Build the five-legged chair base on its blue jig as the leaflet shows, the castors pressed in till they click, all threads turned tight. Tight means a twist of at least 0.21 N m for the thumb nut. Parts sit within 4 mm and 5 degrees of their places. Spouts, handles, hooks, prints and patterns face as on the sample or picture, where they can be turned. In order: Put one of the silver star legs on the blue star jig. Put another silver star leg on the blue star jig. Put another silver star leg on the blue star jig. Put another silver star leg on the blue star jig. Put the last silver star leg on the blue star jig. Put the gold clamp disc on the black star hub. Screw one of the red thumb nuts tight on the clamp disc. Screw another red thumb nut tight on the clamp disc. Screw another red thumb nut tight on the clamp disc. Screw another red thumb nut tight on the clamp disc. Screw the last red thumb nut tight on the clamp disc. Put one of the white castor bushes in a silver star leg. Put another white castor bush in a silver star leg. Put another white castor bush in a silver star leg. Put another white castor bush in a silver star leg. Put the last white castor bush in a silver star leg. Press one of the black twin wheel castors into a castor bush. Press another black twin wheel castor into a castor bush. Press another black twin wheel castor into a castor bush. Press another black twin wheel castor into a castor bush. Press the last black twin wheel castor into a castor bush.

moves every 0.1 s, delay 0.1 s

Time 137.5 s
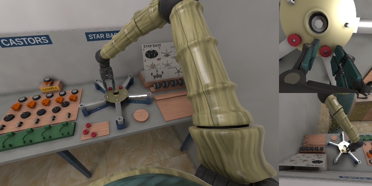C541 R447627415501600500409501460040e533503364 E476542

R500500500499448500500e521520514
R499500500500448501500
R499500500500449501500e518520512
R500500499500449500500
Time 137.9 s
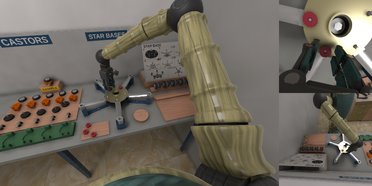C541 R447627415500600500474500403040e544514372 E476542

R500500499500449500500e514519510
R499500499499448500500
R500500500499449500500
R500500500500449500500e511517508
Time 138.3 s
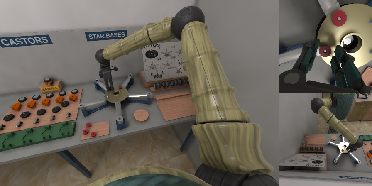C541 R447626415500600499542499409040e549519375 E476542

R500500499500449500500
R500500500500448501500e508517507
R499500500500448501500
R500500500500449500500e508517506
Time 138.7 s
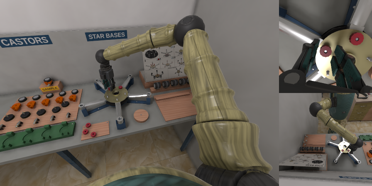C541 R447626415500600499594500466040e553527378 E476542

R500500499499448500500
R500500499499448500500
R500500500500449500500e505513504
R499499500500448501500
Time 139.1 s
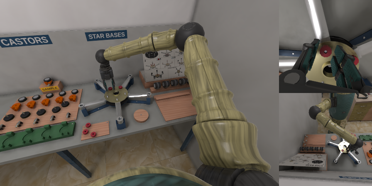C541 R447626415501600499590500543040e556533380 E476542

R500503500500456501500
R500507499500470500500e502510503
R499507499501483500500e501509503
hold
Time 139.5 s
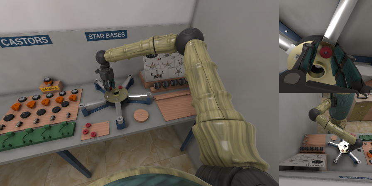C541 R447628415500600500552500585040e558538381 E476542

R500500500500499500500
hold
R500500499500500500477
hold
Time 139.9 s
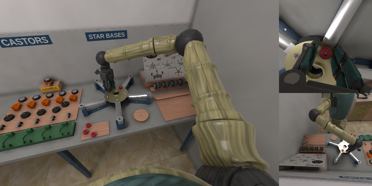C541 R447629415500600500550500587040e558539382 E476542

R500499500
hold
R499499499500512500500
R499499499500533500500
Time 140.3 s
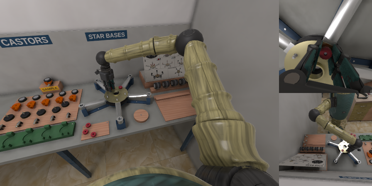C541 R447629415500600500552500585026e558539382 E476542

R499499499500546500500e496491497
R499499499500550500500
R499499499500552500500e496490497
R499499499500552500500
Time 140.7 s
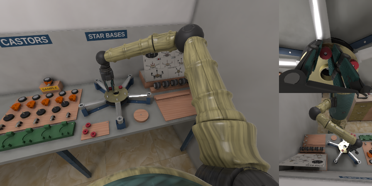C541 R447629415500600500594500533026e556535380 E476542

R499499499500551500500
R499499499500550500500e494486495
R499499499500551500500
R499499499501552500500e493485494
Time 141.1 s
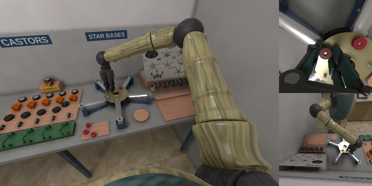C541 R447629415500600499586500448026e552527378 E476542

R499499499501552500500
R499499499500552500500e491484493
R499499499500553500500
R499499499501554500500e488482492
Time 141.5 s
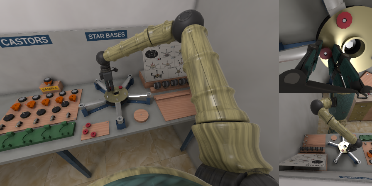C541 R447629415500600500522500402026e548520375 E476542

R499499499501553500500
R500499499500554500500
R500499499500554500500e484480488
R500499499500553500500
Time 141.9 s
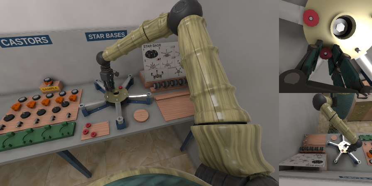C541 R447629415500600500452500412026e544514372 E476542

R500499499500554500500e481481487
R499499499500554500500
R499499499500553500500e478482486
R500499499500553500500
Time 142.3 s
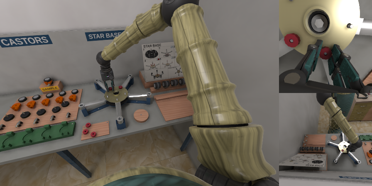C541 R447629415500600500403500475026e535506366 E476542

R500499499500553500500e475483483
R500499499500554500500
R500499499500554500500e472485481
R500499499500553499500
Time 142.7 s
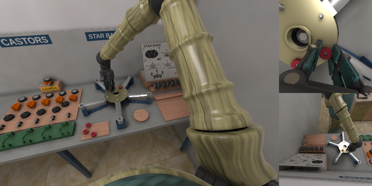C541 R447629415499600500422500562026e522497357 E476542

R500499500500554499500e469488480
R500499500500553499500
R500499500500553500500e469491479
R500499500500553500500
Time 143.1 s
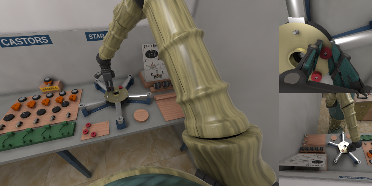C541 R447630415500600499483500599026e511493351 E476542

R500499500500553499500e468495479
R500499500500553499500
R500499500500550500500
R500499500500530500500
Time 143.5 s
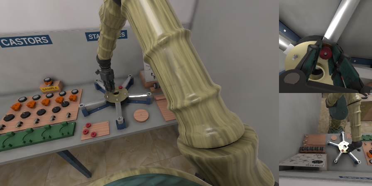C541 R447630415500600499560501580026e498491342 E476542

R500499500500510499500
hold
hold
R500499500501499500514
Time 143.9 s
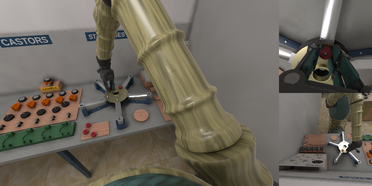C541 R447630415500600499574501568026e492491338 E476542

hold
hold
hold
R500499499500499499500
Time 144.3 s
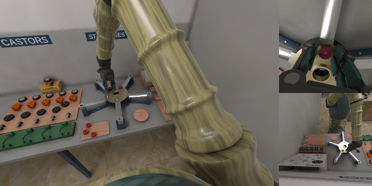C541 R447630415499600500573500568040e492491338 E476542

R500495499499492499500e498499497
R500492500499483499500e503497499
R500494500499468500500e515497508
R500498500499455500500e526499516
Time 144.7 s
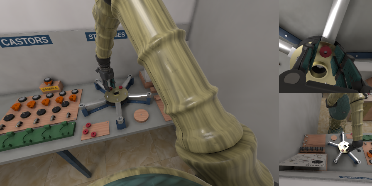C541 R447628415501600499559500581040e493490338 E476542

R501500500500450500500
R500500500500450500500e531503520
R499500500500449500500
R500500500499449500500
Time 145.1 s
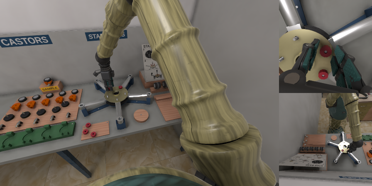C541 R447627415501600500486501599040e504490345 E476542

R500500500499450500500e531509521
R500500500500450500500
R500500500500449501500
R500500499499449500500e530514520
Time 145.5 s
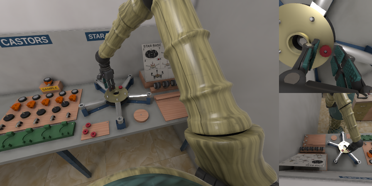C541 R447627415500600500414500551040e520495356 E476542

R500500499499449500500
R500500500500450500500
R500500500500449500500e525517517
R499500499499449500500
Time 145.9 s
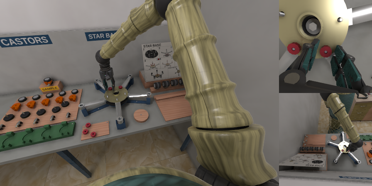C541 R447627414501600500401501485040e529500361 E476542

R500501500499449500500
R500500500500449501500e521519515
R499499499500449501500
R500500500500449500500e518520513
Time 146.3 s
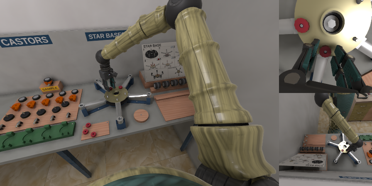C541 R447627415500600500440500420040e540508368 E476542

R500501500500449500500
R499500500499449500500
R499499499499449500500e513519509
R499500499500449500500
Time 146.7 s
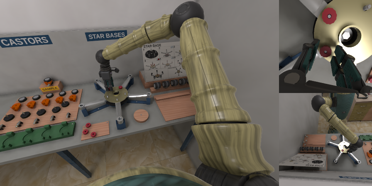C541 R447627415500600499515499401040e546516373 E476542

R501501500500449500500e512518508
R500500499500449500500
R500500499499449501500e510516507
R499500500499449501500
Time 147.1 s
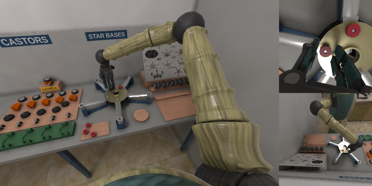C541 R447627415500600499586499449040e552526377 E476542

R500500500500449500500e508516506
R500500500500449500500
R499500500500449501500e507514505
R499500499500449500500
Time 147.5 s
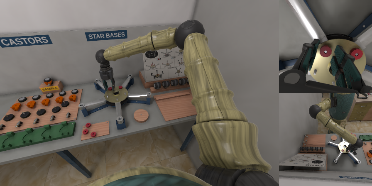C541 R447627415500600499599500515040e555531379 E476542

R500500499500449500500e505514504
R500500499499451500500e508521506
R501505500500463500500
R500508501501476501500e504512503
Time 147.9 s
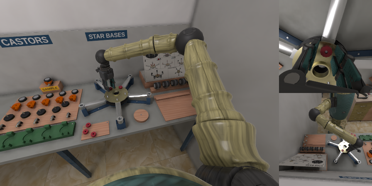C541 R447628415501600499558500581040e558539382 E476542

R499505499500489501500
R499501499500497500500
hold
R500500500500500500477
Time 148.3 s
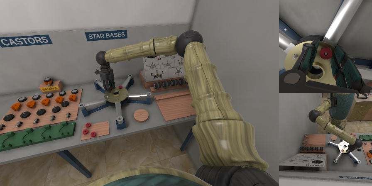C541 R447629415500600500550500587040e558541382 E476542

hold
hold
hold
R499500499500504500500
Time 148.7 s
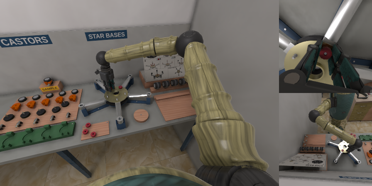C541 R447629415500600500550500587026e559541382 E476542

R499500499500522500500
R499500499500541500500e497492498
R499500499500550500500
R499500499500551500500e496489497
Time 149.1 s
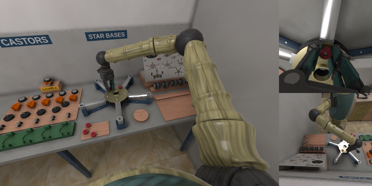C541 R447629415500600500586500551026e557537381 E476542

R499500499500552500500
R499500499500551500500e495489497
R499500499500551500500
R499500499500551500500e494488496
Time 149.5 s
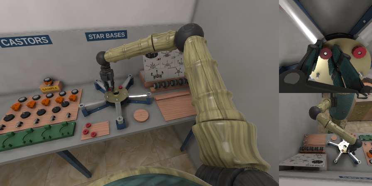C541 R447629415500600500599500484026e556534380 E476542

R499500499500551500500
R499500499500550500500e493487495
R499500499500551500500
R499500499500552500500e491485494
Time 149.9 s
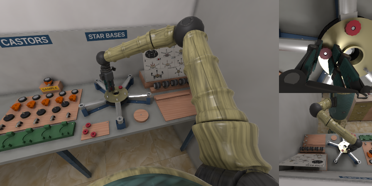C541 R447629415500600500550500413026e552526377 E476542

R499500499500551500500
R499500499500551500500e490484493
R499500499500551500500
R499500499500551500500e488484492
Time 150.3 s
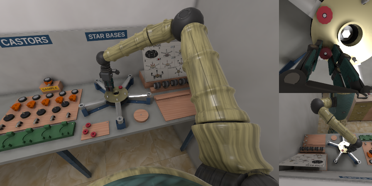C541 R447629415500600500475500403026e547519374 E476542

R499500499500551500500
R499500499500551500500e485482490
R499500499500551500500
R499500500500551500500e483482488
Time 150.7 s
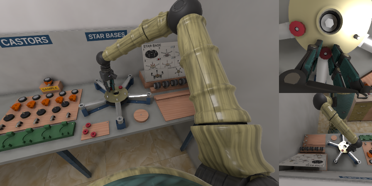C541 R447630415500600500414500450026e540511370 E476542

R500500500500551500500
R500500500500551500500e480482487
R500500499500551500500e479483486
R500500499500551500500e477484485
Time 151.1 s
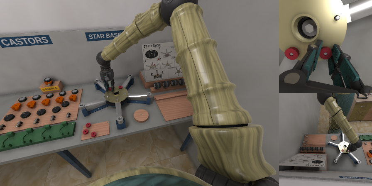C541 R447630415500600500403500526026e532503364 E476542

R500500499500551500500
R500500500500551500500e474485483
R500500500500550499500e474487483
R500500500500551499500
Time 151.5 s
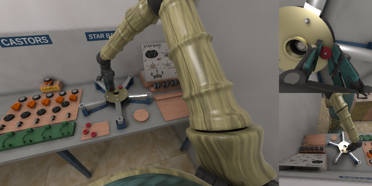C541 R447630415500600500450500587026e521497357 E476542

R500500500500551500500e471488481
R500500500500550499500
R500500500500551499500e469492480
R500500500500549499500
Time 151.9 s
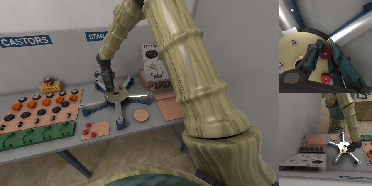C541 R447630415499600499515501599026e511493351 E476542

R500500500501531500500
R500499500501512500500
hold
hold
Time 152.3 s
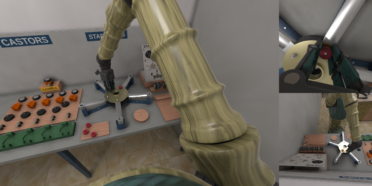C541 R447630414500600499547501588026e504492346 E476542

R500499500501504500513
hold
hold
hold
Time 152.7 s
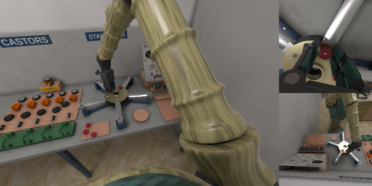C541 R447630415499600500549500587039e503491345 E476542

R500495499500500499500
R500487499500498499500e496493491
R498482494500493500500e497489487
R495483485500486500500
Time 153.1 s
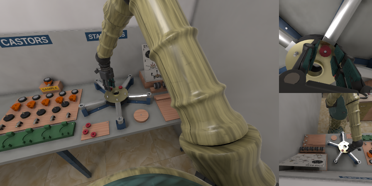C541 R447627414500600500547500588039e503490343 E476542

R492487479500482500500
R491492477500481500500
R491496475500481500500
R491498475499481500500
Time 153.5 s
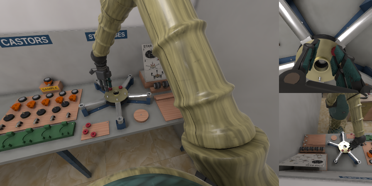C541 R444622405500600500521500598039e504484339 E476542

R491499475499481500500e506495498
R491501475500481500500e506496499
R491501475500481500500e504497498
R490501474499481499500e503497498
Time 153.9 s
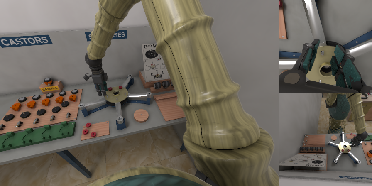C541 R439621393500600500488500599039e507481337 E476542

R490501475500481500500e503498499
R491503475500481500500
R491503475500481500500
R490502474499481500500
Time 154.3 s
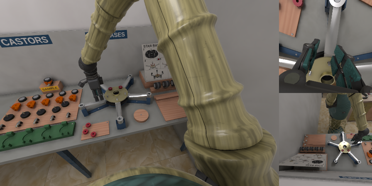C541 R436622383500600500463500593039e507480336 E476542

R491502475499481500500
R491503475500481500500e501500502
R491504475500481500500
R491504475499481500500
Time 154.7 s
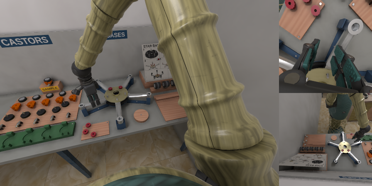C541 R432624372500600500437500578039e507480335 E476542

R491504475499481500500
R491505475500481500500
R491506475500481500500e496504501
R490507475500481500500e497505503
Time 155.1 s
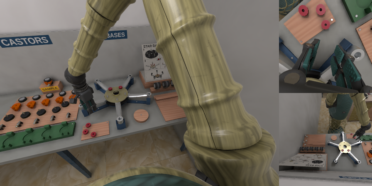C541 R428626361500600500417500556039e506480335 E476542

R492509477500481500500
R492511478499481500500
R493513481499483500500
R496515487500486500500
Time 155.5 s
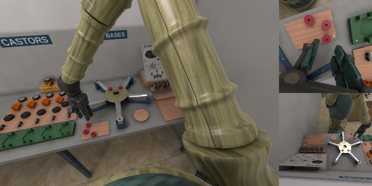C541 R424630350500600500404500530039e503482336 E476542

R498512493500491500500
R499505497
R499501499
R500500500500500500500
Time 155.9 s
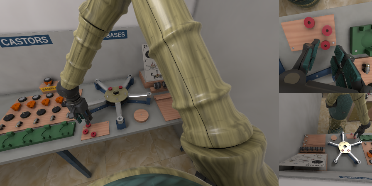C541 R423634348500600500402501519039e500485337 E476542

hold
R500504500
R500511500e495507505
R500518500e491511506
R500525500e486513505
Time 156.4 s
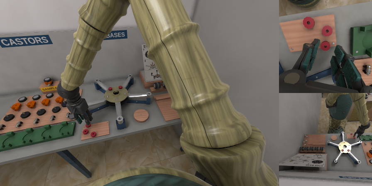C541 R423637348501600500402501519039e498488339 E476542

R500526499
R500520500
R500512500
hold
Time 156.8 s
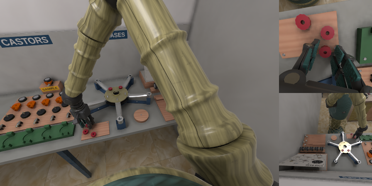C541 R423648348501600500402501519039e493493340 E476542

R500500500
R500500500500500500478
R500500500
hold
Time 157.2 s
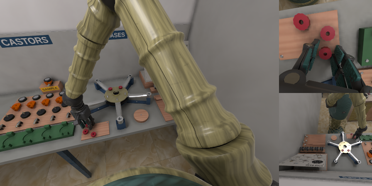C541 R423648348501600500402501519036e492493340 E476542

hold
R500498500500499500500
R501491501500496500500
R504482503500493500500
